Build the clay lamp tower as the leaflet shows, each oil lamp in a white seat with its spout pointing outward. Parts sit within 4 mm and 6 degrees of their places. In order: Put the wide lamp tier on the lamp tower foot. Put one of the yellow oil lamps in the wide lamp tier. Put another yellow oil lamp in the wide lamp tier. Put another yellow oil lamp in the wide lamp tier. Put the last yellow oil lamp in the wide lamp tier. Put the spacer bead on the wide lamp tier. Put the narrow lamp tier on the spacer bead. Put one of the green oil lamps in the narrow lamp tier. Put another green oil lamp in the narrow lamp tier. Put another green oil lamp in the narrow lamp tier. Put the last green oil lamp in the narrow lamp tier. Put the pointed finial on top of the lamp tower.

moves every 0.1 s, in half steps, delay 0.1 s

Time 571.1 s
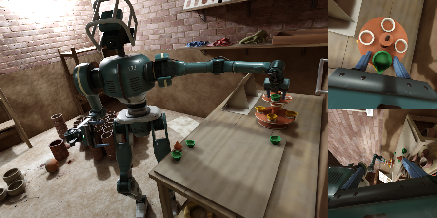C526 R411616446597489479503594465110e371622531 L647615490530588537578500437063e571566515

hold
L500488500
L498466498e500500500
L486454486
L469458463
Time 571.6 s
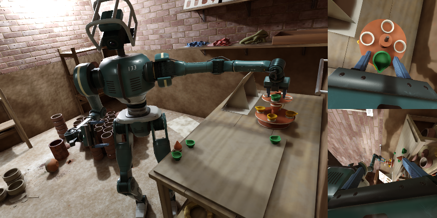C526 R411616446597489479503594465110e371622531 L647611490530588537578500437063e571565515

L449468446500504500500
L428482434498512502500
L414498434498518502505e494494519
L404514437498524502500e491488527
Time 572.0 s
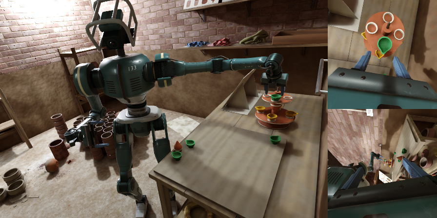C526 R411616445597489479503594465110e371622531 L636604479531588535575499434063e570565516

L398522440498528502500e491482527
L396524442498530504500
L396526442498530504500
L396528442498530504500
